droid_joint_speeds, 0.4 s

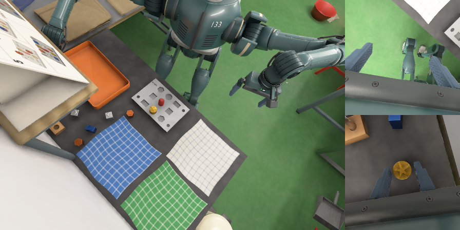R joints 103 84 -110 95 -111 60 46, 489 -549 35, 44 -24 -87, -48 -88 0, 44. L joints 149 58 -123 114 -56 97 -131, 356 270 237, 0 0 -100, 0 -100 0, 110. Torso joints 255. Base. Camera 769 12 800, -39 2 -92, -33 93 16

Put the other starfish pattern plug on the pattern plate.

[-0.03, -0.02, -0.01, -0.02, -0.01, -0.04, 0.01, 0.60, 0.00, 0.00, 0.00, 0.00, 0.00, 0.00, 0.00, 0.00, 0.000, 0.000, 0.000, 0.000]
